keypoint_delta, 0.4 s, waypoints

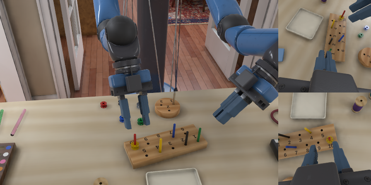R -5 460 499, 17 83 -53, -95 0 -31, 36. L 194 428 484, -67 71 -24, -34 0 94, 4. Camera 537, 0 60 80, 100 0 0

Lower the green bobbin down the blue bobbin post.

R514521577496509512496509513 L500500500498500504501500496
